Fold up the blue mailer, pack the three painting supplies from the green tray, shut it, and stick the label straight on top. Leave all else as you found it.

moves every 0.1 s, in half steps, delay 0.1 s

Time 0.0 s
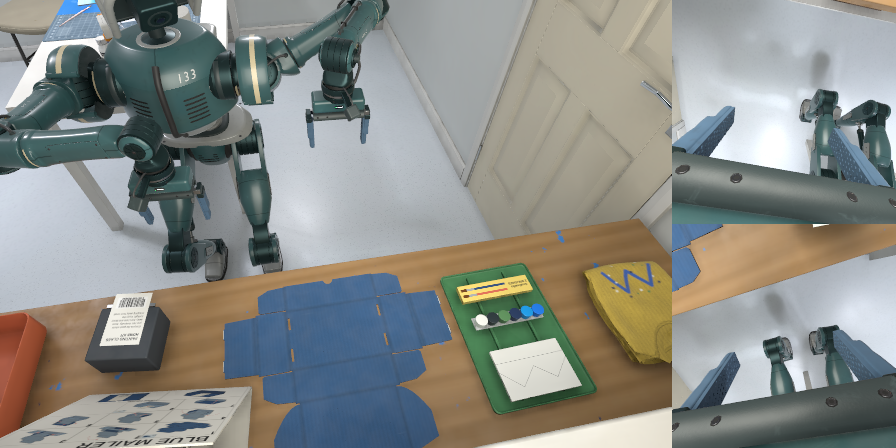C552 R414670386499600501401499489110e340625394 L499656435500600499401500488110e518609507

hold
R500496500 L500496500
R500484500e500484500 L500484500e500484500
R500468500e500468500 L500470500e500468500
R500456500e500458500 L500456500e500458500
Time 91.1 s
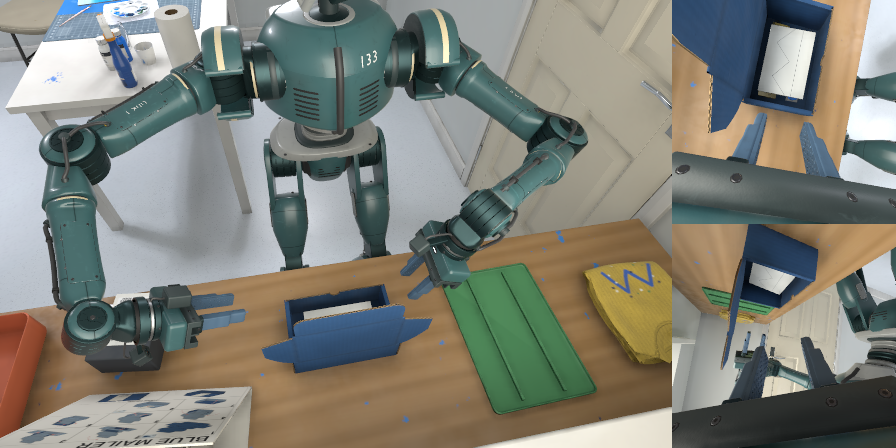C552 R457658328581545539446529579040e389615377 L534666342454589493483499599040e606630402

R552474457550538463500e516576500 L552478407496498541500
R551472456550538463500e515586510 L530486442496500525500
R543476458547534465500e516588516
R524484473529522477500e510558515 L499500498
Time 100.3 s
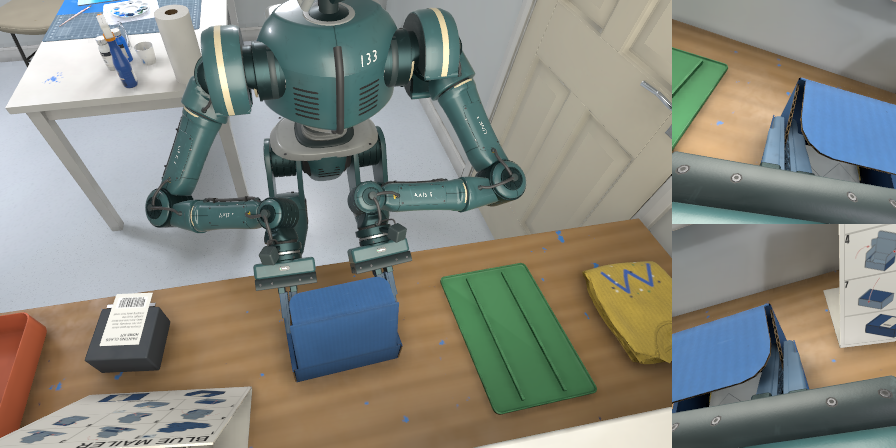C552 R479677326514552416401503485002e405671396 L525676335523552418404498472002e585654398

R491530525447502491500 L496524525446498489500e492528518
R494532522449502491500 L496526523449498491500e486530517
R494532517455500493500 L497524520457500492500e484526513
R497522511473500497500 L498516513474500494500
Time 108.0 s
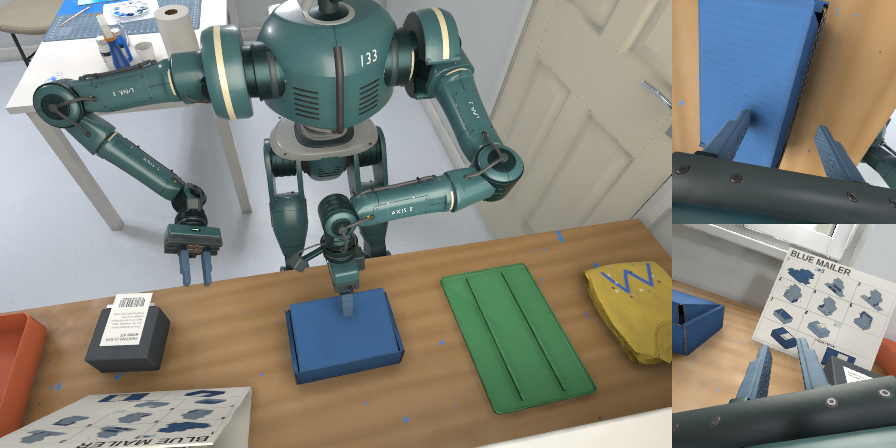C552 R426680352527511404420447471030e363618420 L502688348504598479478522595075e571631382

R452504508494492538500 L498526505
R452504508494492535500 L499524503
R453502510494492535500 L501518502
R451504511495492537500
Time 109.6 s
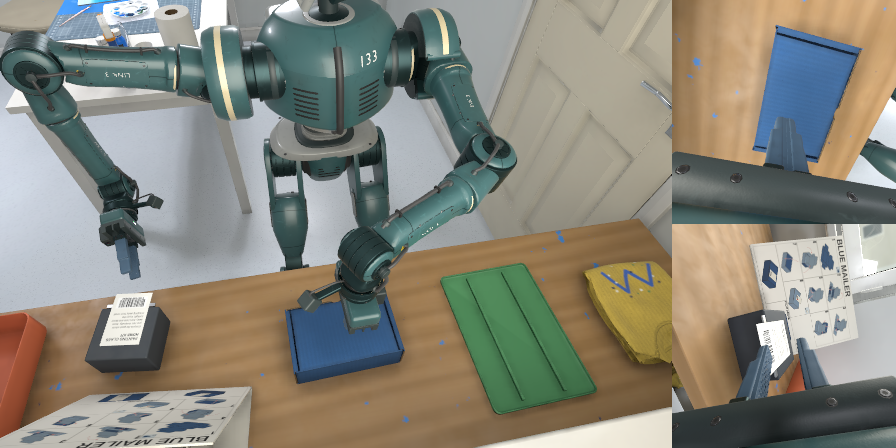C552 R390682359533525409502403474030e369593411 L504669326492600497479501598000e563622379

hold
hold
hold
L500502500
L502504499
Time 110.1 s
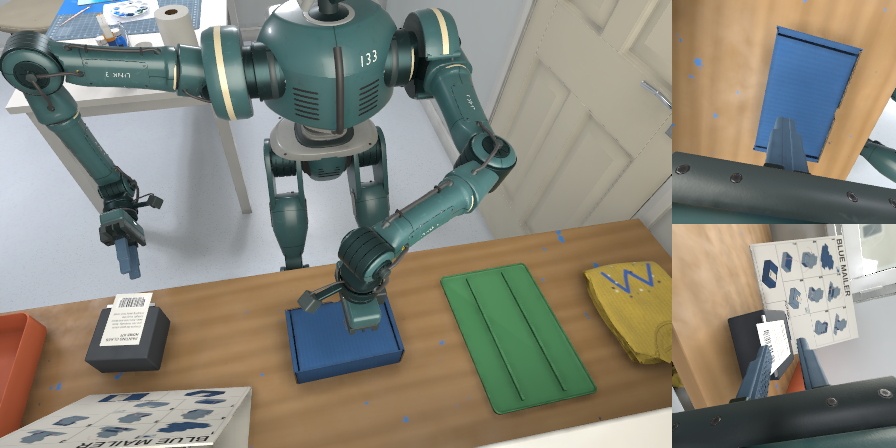C552 R390682359533525409502403474030e369593411 L504669326492600496478502598000e563622379

hold
hold
hold
R500518496493502499500
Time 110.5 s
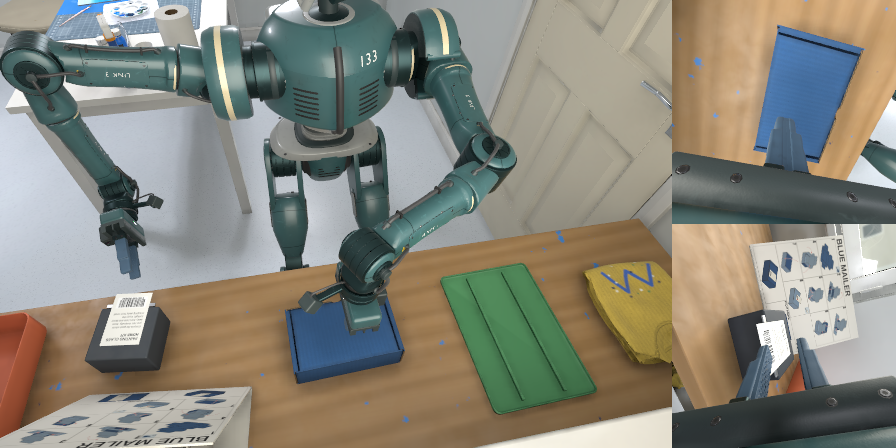C552 R390682359533525409502403474030e369593411 L505670325492600496478502598000e563622379

R499534489484504500500
R496542489481504499500
R498538488482504501500
R499524482488502500500
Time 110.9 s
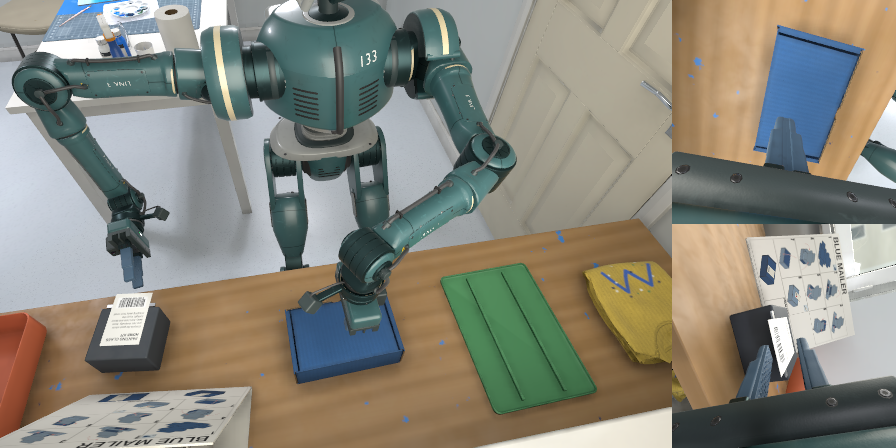C552 R390689357531515406501401485030e365604415 L504670325492600496478502598000e563622379

R502510474
R501504470498500501500
R501504472498500501500
R500502484
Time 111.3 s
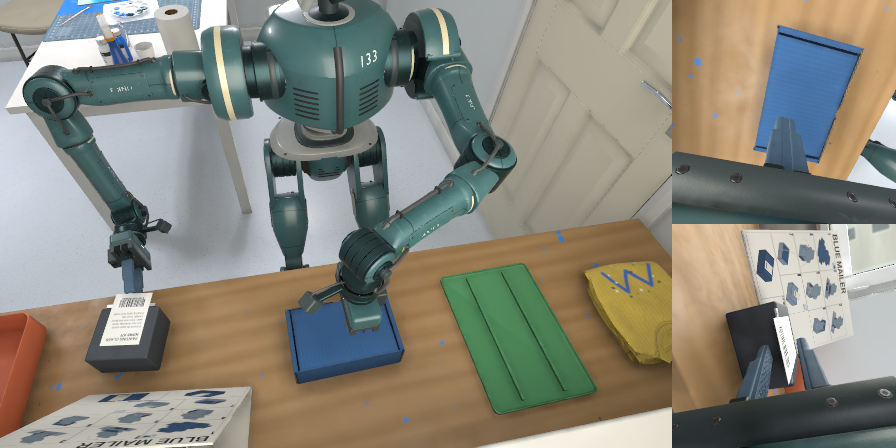C552 R391692352531510405501401489030e364612419 L505670325492600496478502598000e563622379

hold
R500500500
R500500500500500500470
hold
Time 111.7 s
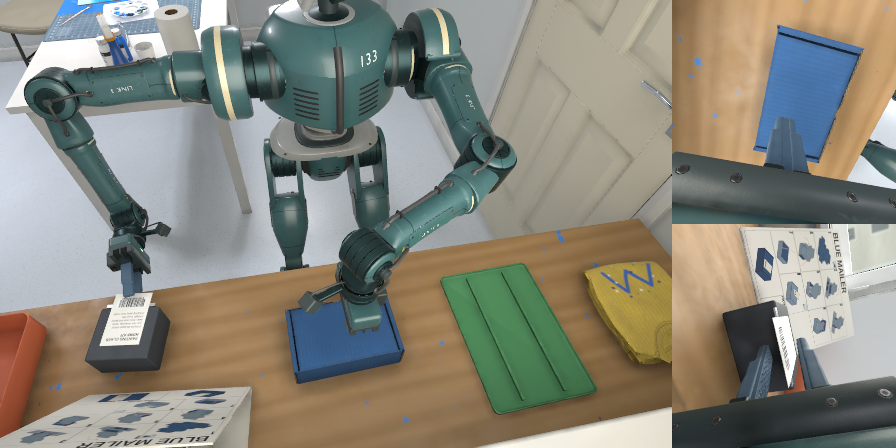C552 R391692350531510405501401490030e363613419 L505670325492600496478502598000e563622379

R500500500
hold
hold
hold
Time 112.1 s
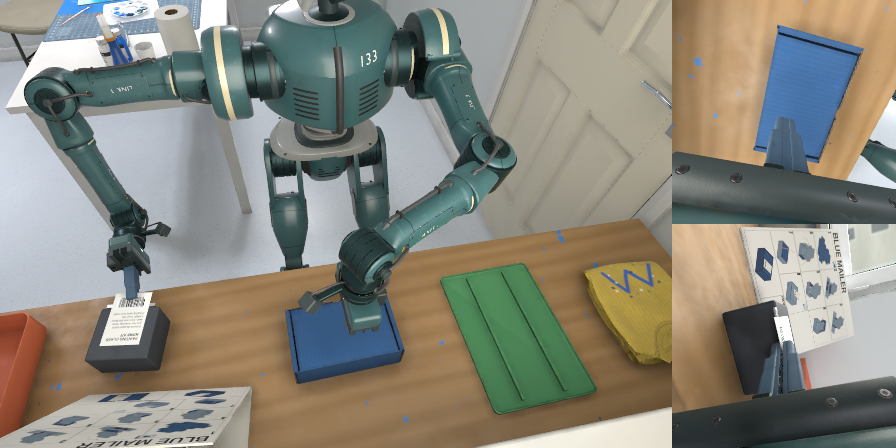C552 R391692350531510405501401490001e363613419 L504670325492600496478502598000e563622379

L499500498
hold
hold
hold
R500498512
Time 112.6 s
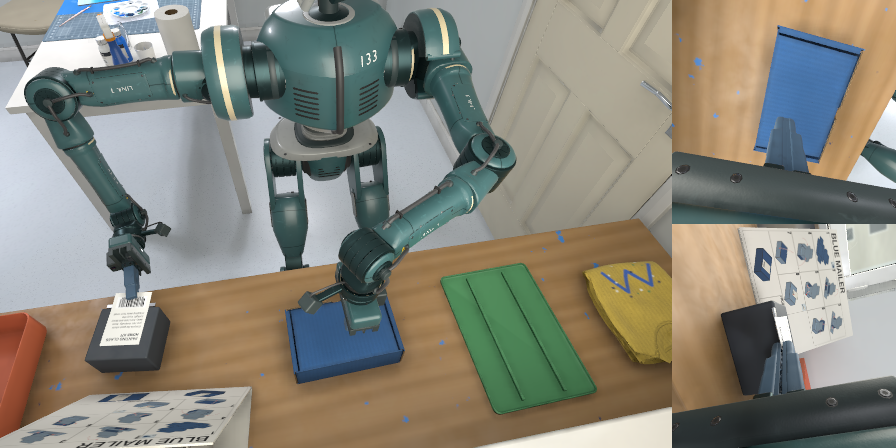C552 R391692350531509405500400490000e363614419 L504670325492600496478502598000e563622379

R500488525
R507456542
R521430541
R555444520500498500500
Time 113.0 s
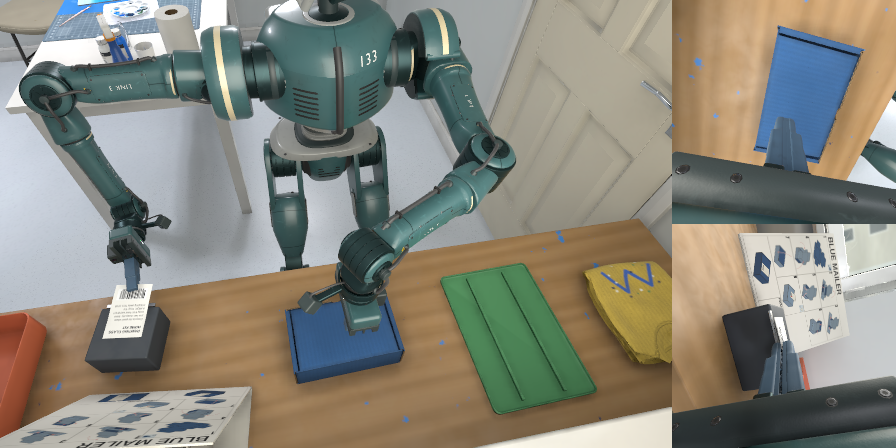C552 R391689354531510405500401490000e364607417 L504670325492600496478502598000e563622379

R588472494500494500500
R604488481
R607496479500494500500
R608498477500494500500
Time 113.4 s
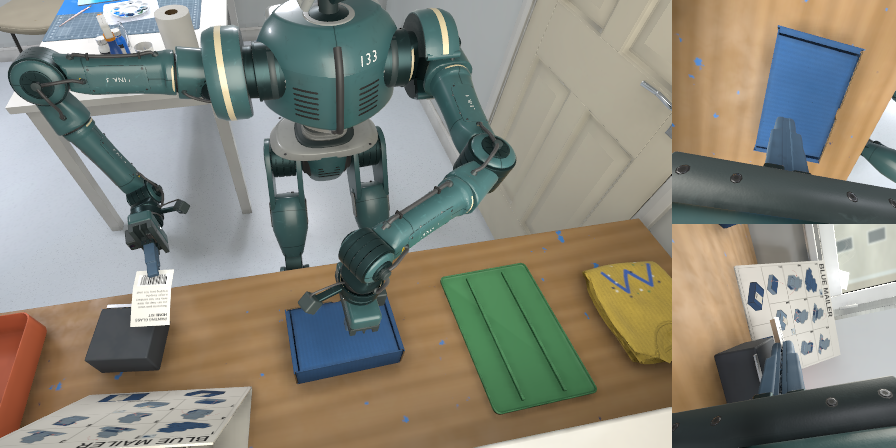C552 R407679356533511406501401489000e365602415 L504670325492600496478502598000e563622379

R606498478500494500500
R606498478500494500500
R606500478500494500500
R605500476500494500500
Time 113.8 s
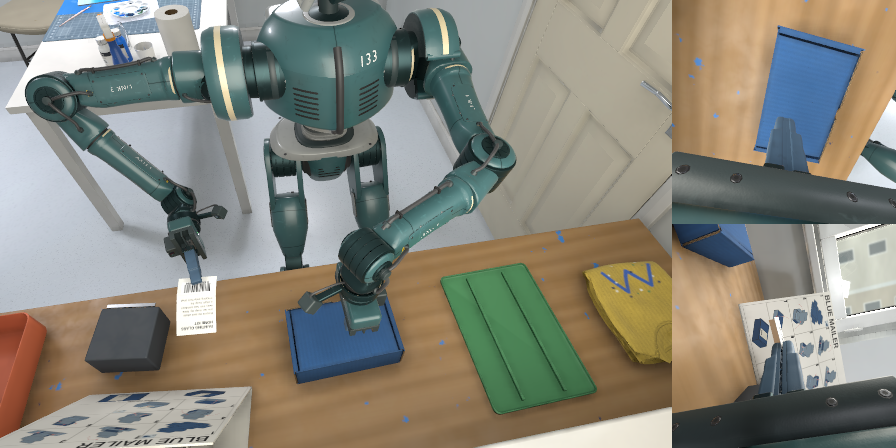C552 R431679351536510407501401489000e363617420 L504670325492600496478502598000e563622379

R604500477500494500500
R605500478500494500500
R606500478500494500500
R606500478500494500500
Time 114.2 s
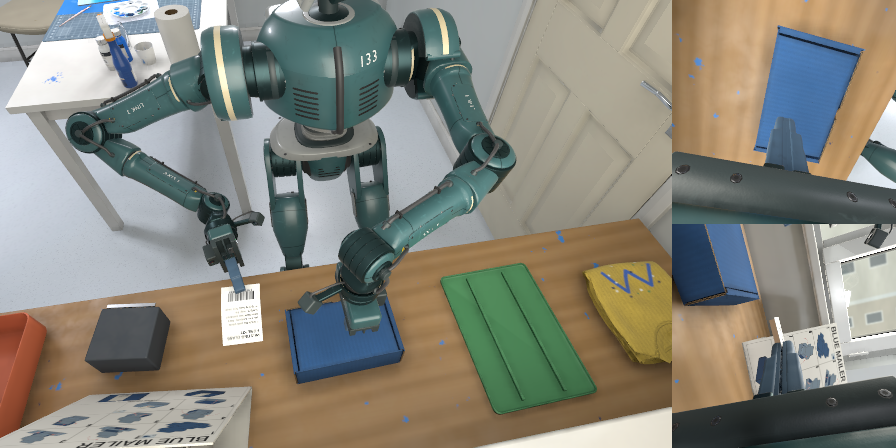C552 R454679346540510409501401490000e368643424 L504670325492600496478502598000e563622379

R606500478500494500500e567592465
R608504481501494502500
R608510488501494502500
R606518501
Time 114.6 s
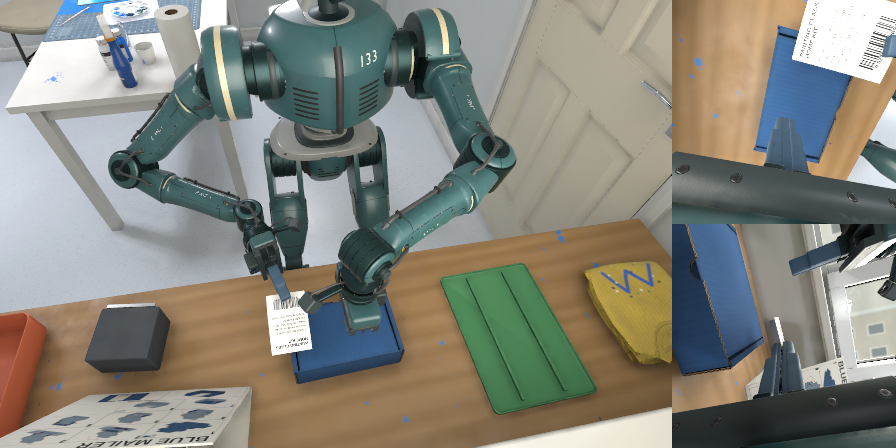C552 R477679342544510411502400490000e383665418 L504670325492600496478502598000e563622379

R600524511
R573520512
R540514510502500499500
R516506505
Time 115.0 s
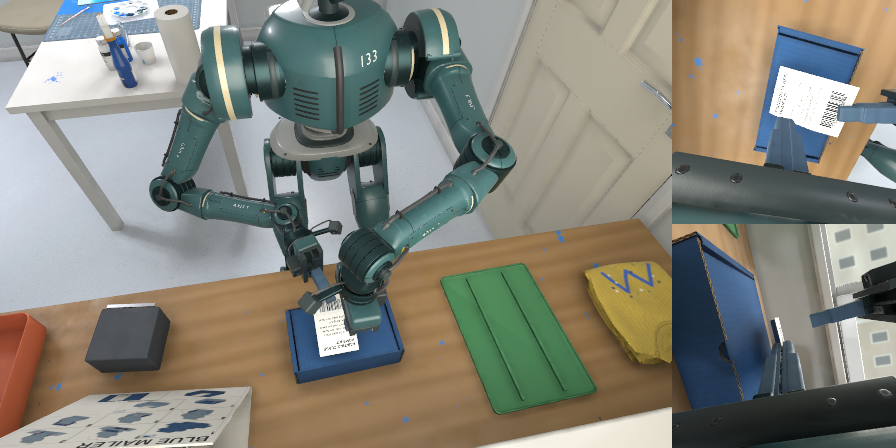C552 R498682343545510411502401490000e401678415 L504670325492600496478502598000e563622379

hold
hold
hold
R504518503500498500500 L500532491502500495500
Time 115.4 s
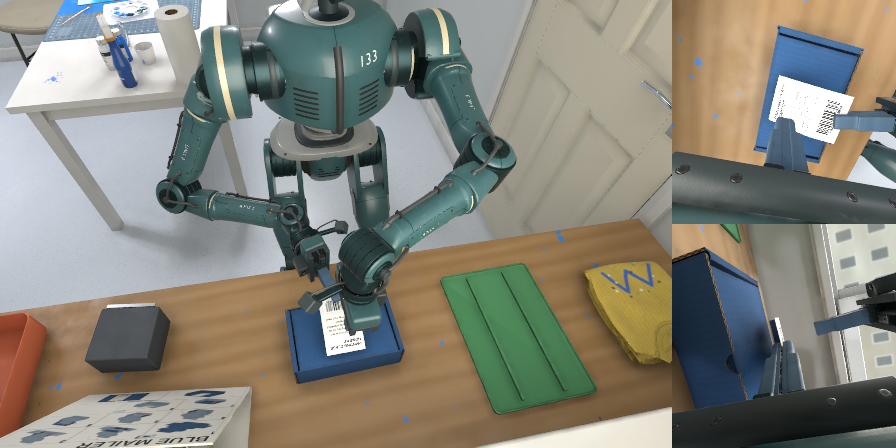C552 R500683344545510411502401490000e403679415 L504670325492600496478502598000e563622379

R507532505 L498562485501500490500
R505534504 L497576481503502489500
R501524502e501500502 L498570480501502490500
R500514500 L500556488
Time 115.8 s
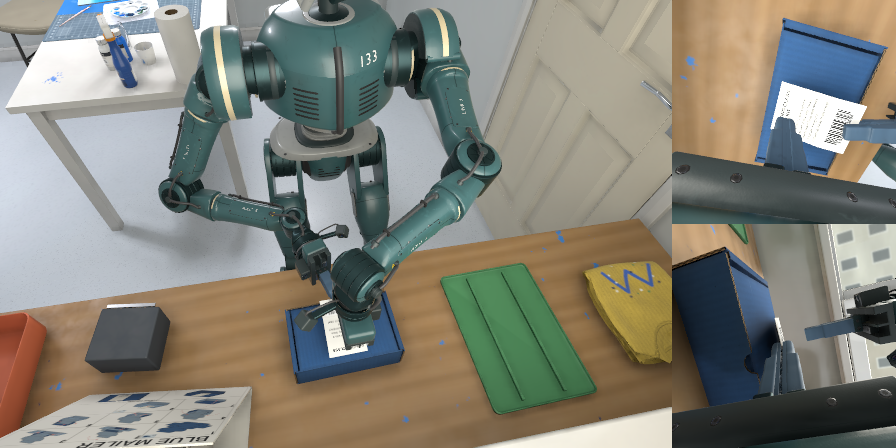C552 R501688345546510412502401490000e404680417 L504681322497600498479501598000e556626379

L501542497
L500530500499500498500
R500498500500498500512 L500524500
R500496500 L500512500500500500500
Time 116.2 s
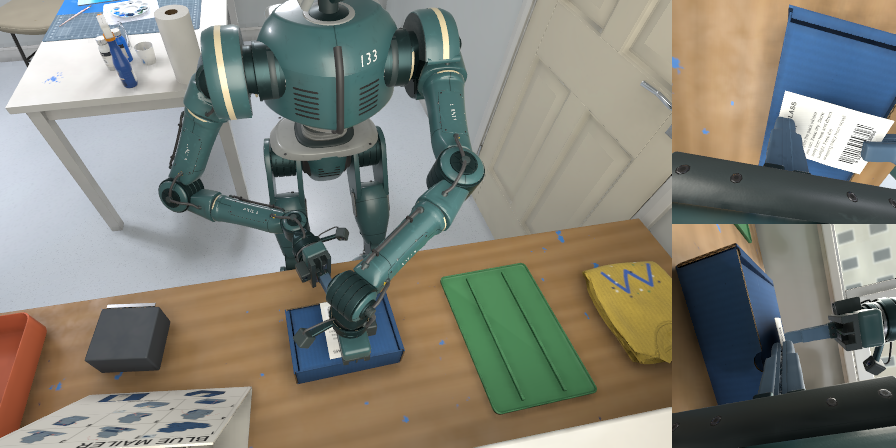C552 R501690345546510412502401490000e404680417 L504691321500600498479502598000e552630379

R499494503
R497494515502496499500
R495496532504490500500
R494500535506482499500
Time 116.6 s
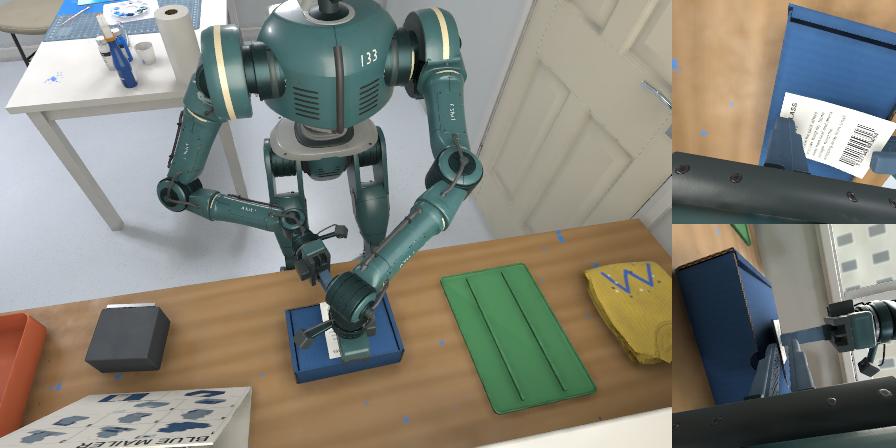C552 R501689346548510413502401489012e402679417 L504691321500600498479502598000e551630380

R497504531506476499500
R497504527508474498500
R498506522508474498488
R500528512
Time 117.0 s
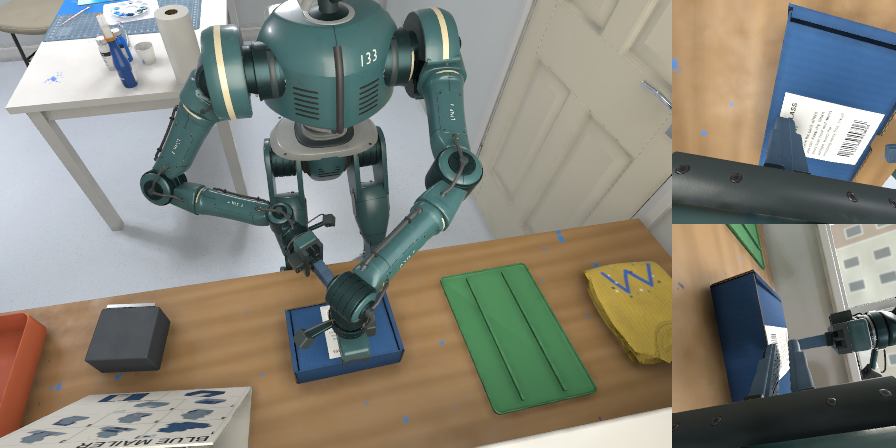C552 R500689353559513421503401486012e394674417 L504691321500600498479502598000e551630380

R502548499502494499500 L499510503
R502544487 L496512518
R502524478 L493512536e529508502
R503510485 L492512548e533506502
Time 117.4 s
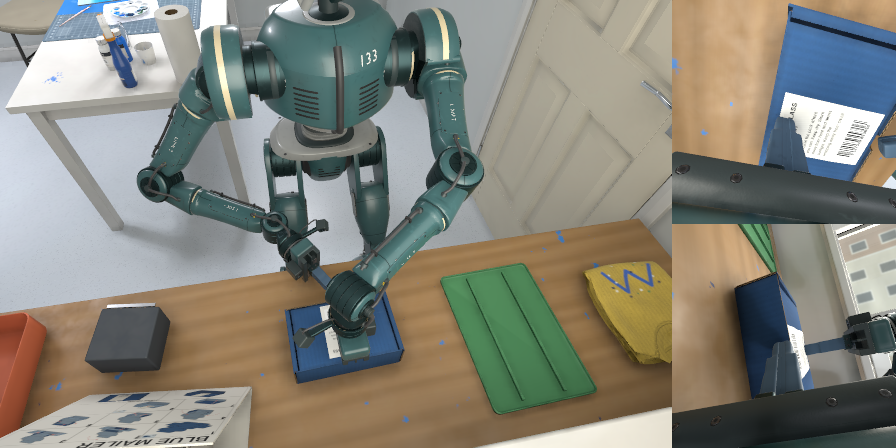C552 R500696354567515427503402483000e393674419 L504691322500600498479502598000e553631380

L490512551
R500500491 L488510552
L489510554
L491510551
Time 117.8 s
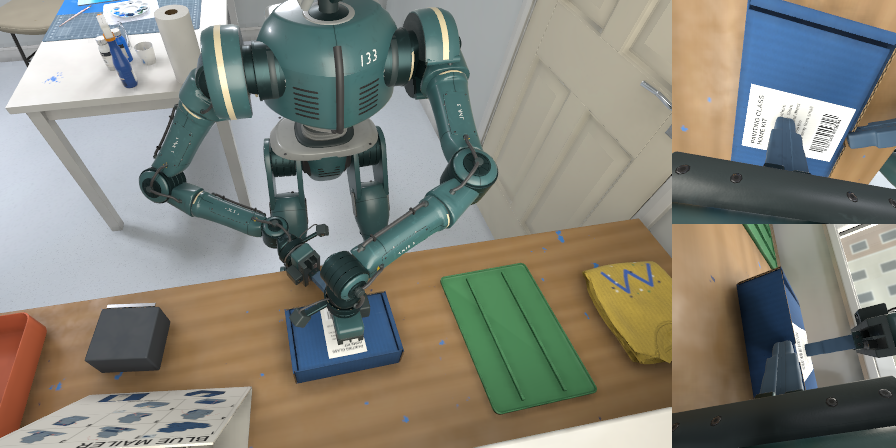C552 R500698353567515427503402483000e394674419 L502691330501600496479504598000e559632380

L490510551
L490510551
L491510551
L494508535
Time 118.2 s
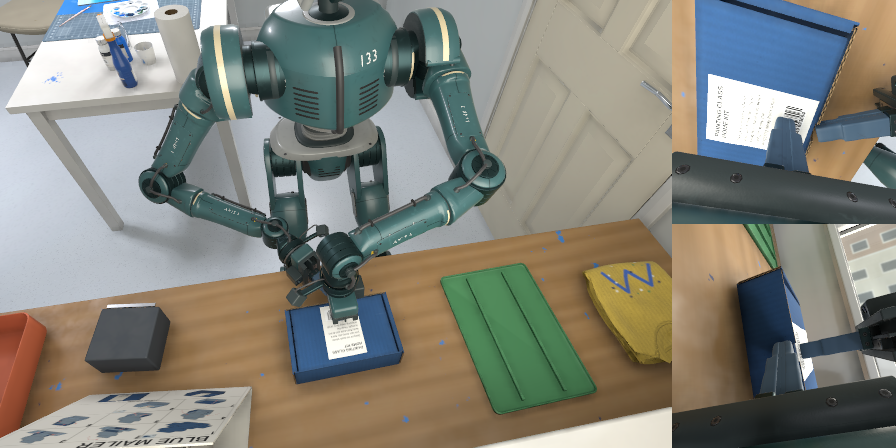C552 R500698352567515427504402483000e394674419 L500692341501600496479504598000e564633381

hold
L499508507
hold
R502500499 L500506504
R502500503500502500500 L499492498503502501500
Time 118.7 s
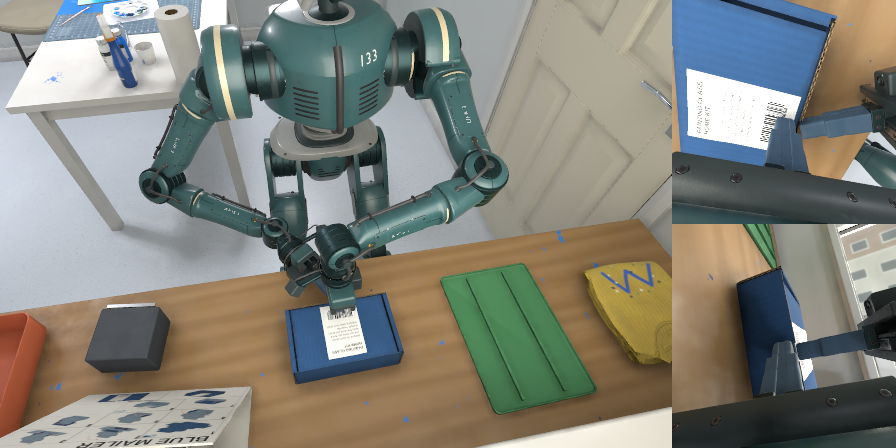C552 R500698352567515427504402483000e394674419 L499692344501600497479503598000e565634381

R500500509500504500500 L499478487503504501500
R490500508 L500472447
R478500501 L497478412e447470486
R472500495 L495494404
